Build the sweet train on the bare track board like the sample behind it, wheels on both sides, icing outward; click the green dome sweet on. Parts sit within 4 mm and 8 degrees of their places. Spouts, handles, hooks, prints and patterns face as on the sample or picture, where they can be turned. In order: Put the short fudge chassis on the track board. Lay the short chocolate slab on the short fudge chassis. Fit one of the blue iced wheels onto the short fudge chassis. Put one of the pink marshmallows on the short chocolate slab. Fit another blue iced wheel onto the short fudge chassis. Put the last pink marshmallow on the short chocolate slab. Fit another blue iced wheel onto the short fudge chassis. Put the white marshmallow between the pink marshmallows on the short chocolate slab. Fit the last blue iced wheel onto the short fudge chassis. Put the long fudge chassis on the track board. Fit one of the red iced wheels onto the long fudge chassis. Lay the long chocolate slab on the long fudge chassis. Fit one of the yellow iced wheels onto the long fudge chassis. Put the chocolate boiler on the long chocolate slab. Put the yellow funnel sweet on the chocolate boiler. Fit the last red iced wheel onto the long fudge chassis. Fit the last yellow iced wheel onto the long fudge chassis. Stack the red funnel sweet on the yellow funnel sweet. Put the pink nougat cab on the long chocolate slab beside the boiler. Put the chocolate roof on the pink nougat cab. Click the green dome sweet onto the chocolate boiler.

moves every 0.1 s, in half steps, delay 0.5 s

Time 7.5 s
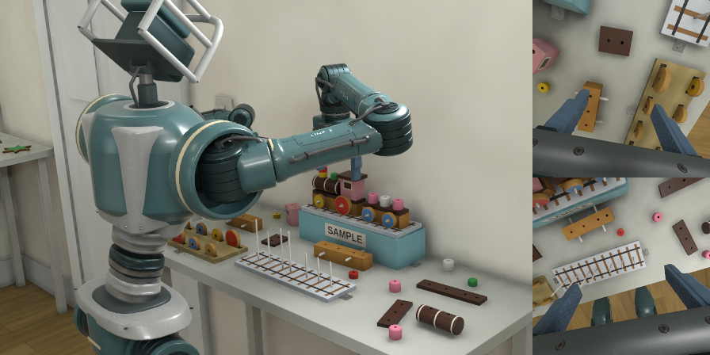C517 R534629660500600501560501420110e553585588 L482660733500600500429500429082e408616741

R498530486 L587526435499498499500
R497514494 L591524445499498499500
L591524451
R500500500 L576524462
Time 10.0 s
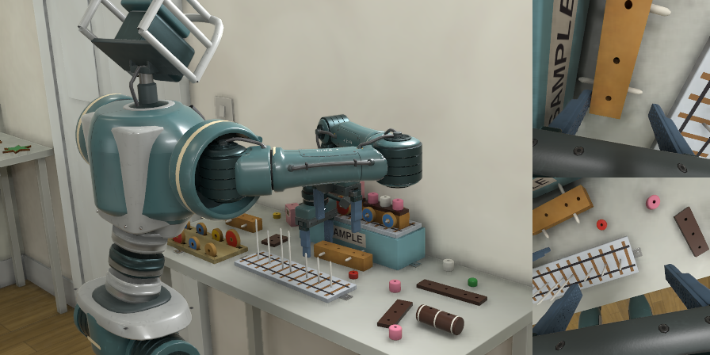C517 R533650650500600501560500420110e555594578 L523686699500600499431500428076e451630721

hold
L500500500500500500497
hold
L500500500500500500497
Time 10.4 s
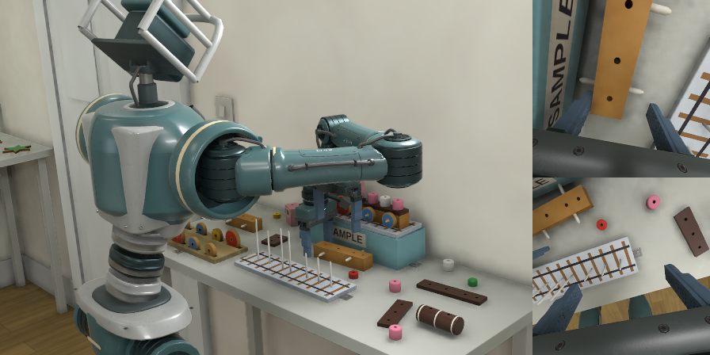C517 R533650650500600501560500420110e555594578 L523686699500600499431500428070e451630721

hold
L500500500500500500497
hold
L500500500500500500497
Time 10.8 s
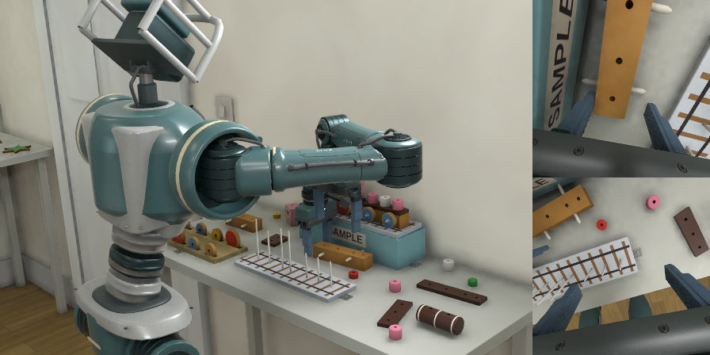C517 R533650650500600501560500420110e555594578 L523686699500600499431500428064e451630721

hold
L500500500500500500497
hold
L500500500500500500497
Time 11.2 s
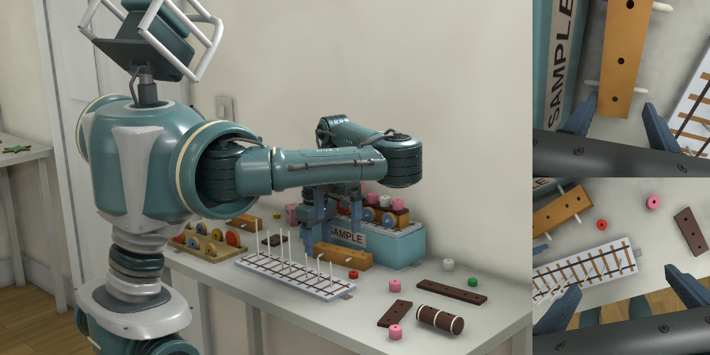C517 R533650650500600501560500420110e555594578 L523686699500600499431500428058e451630721

hold
L500500500500500500497
hold
L500500500500500500497
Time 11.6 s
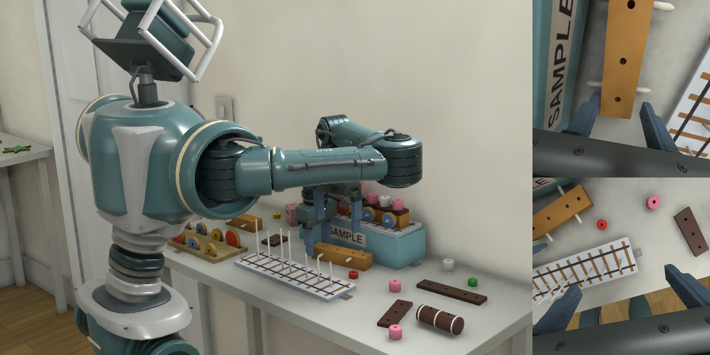C517 R533650650500600501560500420110e555594578 L523686699500600499431500428052e451630721

hold
L500500500500500500497
hold
L500500500500500500497
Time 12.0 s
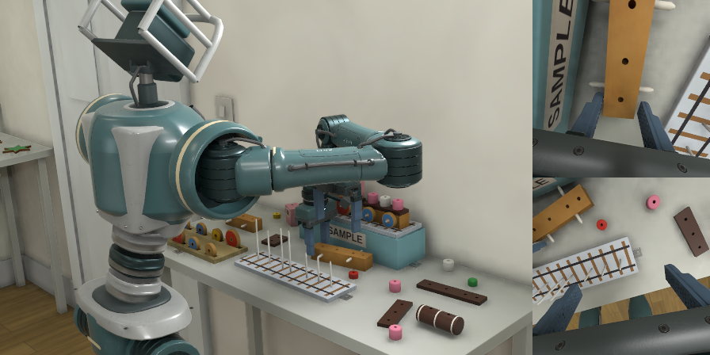C517 R533650650500600501560500420110e555594578 L523686699500600499431500428046e451630721

L503498497
L509498492
L516498482500500500496
L519500479501500499509
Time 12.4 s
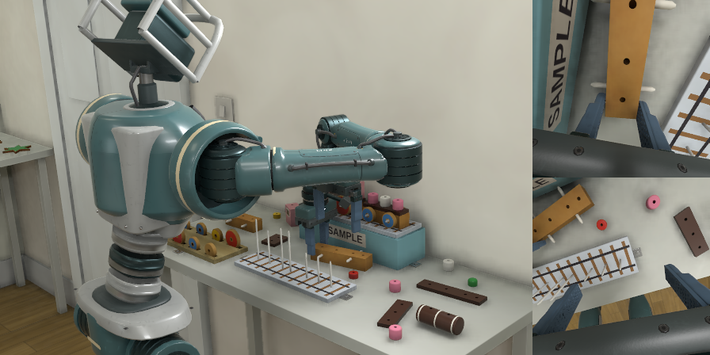C517 R533650650500600501560500420110e555594578 L523686699500600499431500428040e451630721

L516500482
L512500489
hold
L501500499
hold
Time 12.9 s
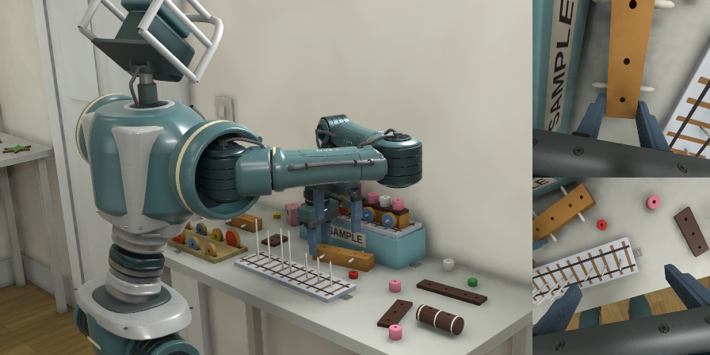C517 R533650650500600501560500420110e555594578 L525686696500600499431499428038e454630719

hold
hold
hold
R506506492500498500460 L500500500500500500510
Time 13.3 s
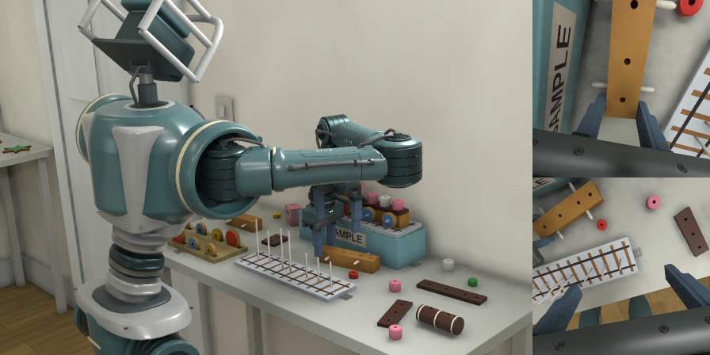C517 R533650650500600501560500420110e555594578 L527686694500600500431500427039e455630717

R513514482500496500460 L500500500500500500509
R525526465500490500460
R537536452500484500460 L500496500
R546546438500476500460 L500488500
R553554431500470500467 L499478501
R556558426500468500500 L491476511
R556558426500470500500 L481480523
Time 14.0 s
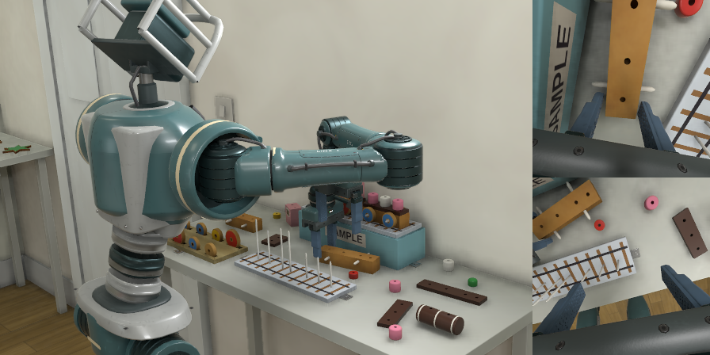C517 R535652648500600501561501421092e555596574 L527686694500600500431500427048e455630717

R555556427500472500500 L463484548
R552554432500474500500 L447486569499500501500
R543550443500484500500 L432488588
R531542457 L425488598
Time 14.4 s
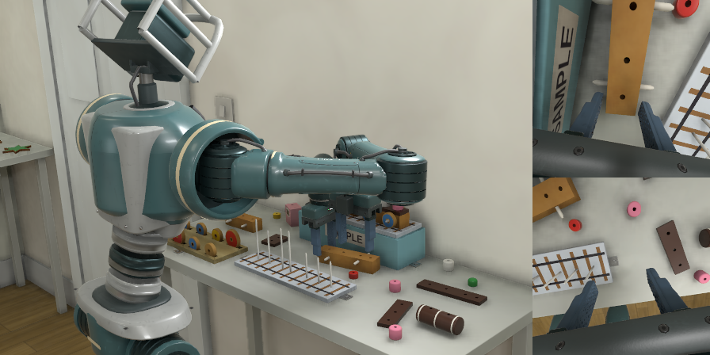C517 R545662635500600501575501433056e553600558 L527683695500600500431500428048e454629719

R516532477499498499500 L420490602500502500500e408478553
R506524492 L419488603
R500514500 L419488603499502501500
L420488602499502501500
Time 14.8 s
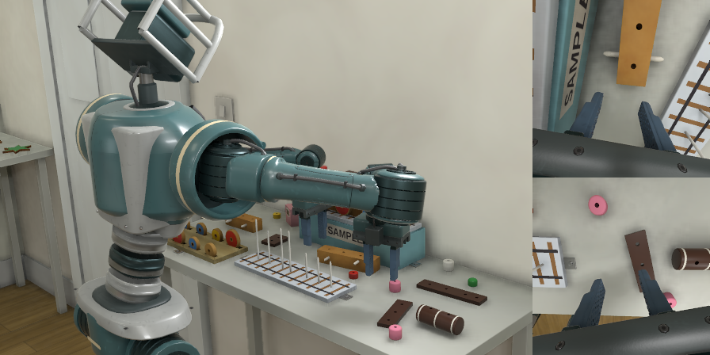C517 R556674620499600501586501449046e549602546 L518680706500600500431500427048e443628728

L421490603
L420490602501502501500
L422490601
L428492592500502500500
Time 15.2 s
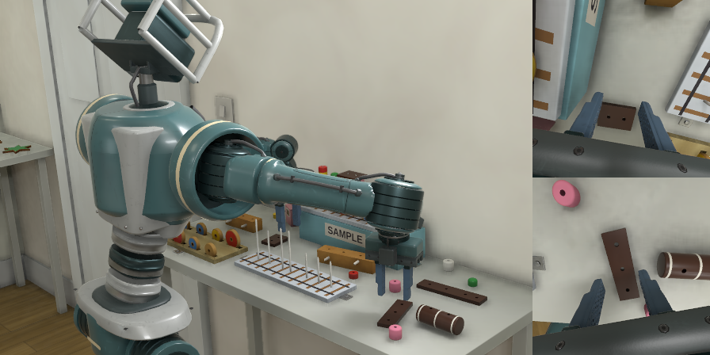C517 R559680616500600501587500450046e548604544 L501677727501600500430500428048e424623737

L442498576
L459504555
L476512530
L491516511
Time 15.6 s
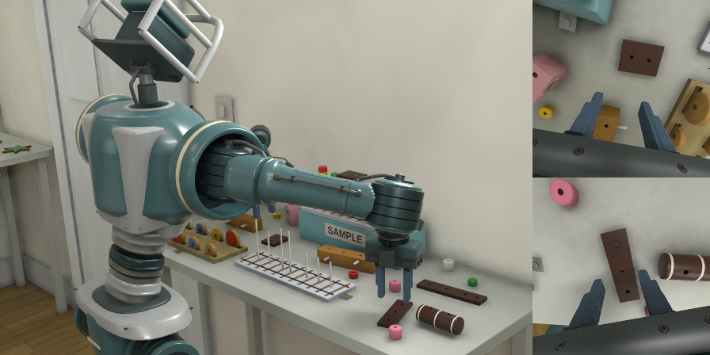C517 R559680616500600501587500450046e548604544 L485675748500600499429500429048e408618741

L499514501
hold
hold
hold
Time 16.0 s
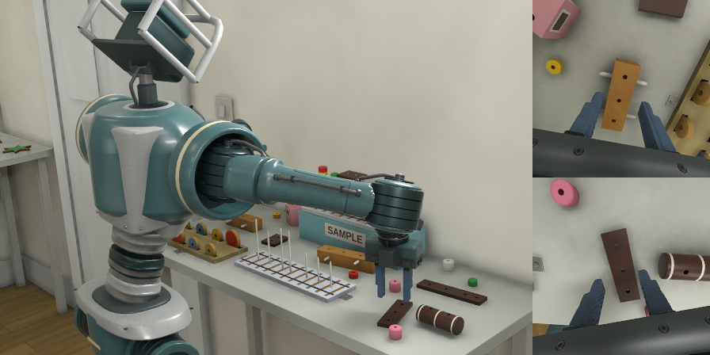C517 R559680616500600501587500450046e548604544 L474675763501600499429500430048e401616741

L500508497
L500520497
L500536497
L500542500500500500497
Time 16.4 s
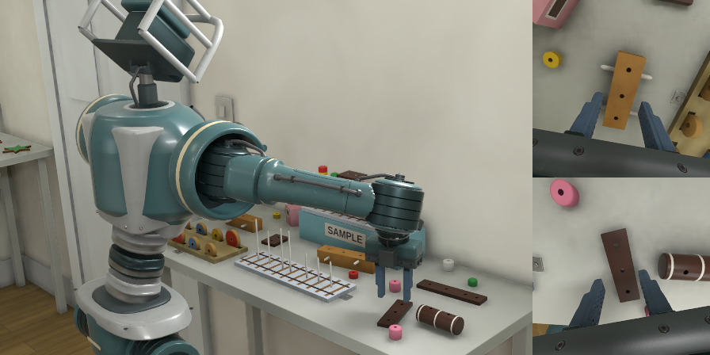C517 R559680616500600501587500450046e548604544 L473677763501600499429500430048e401617741

L500538500
L500524500500500500496
L500512500
L500504500500500500497
hold
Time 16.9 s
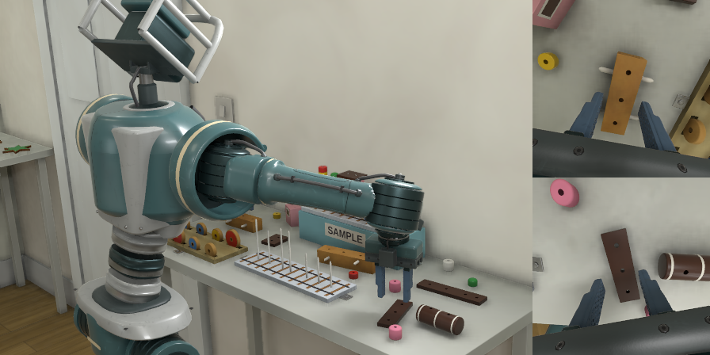C517 R559680616500600501587500450046e548604544 L473682763500600499429500430048e402619740

L500498500500500500497
L500498500
L500498500500500500497
hold
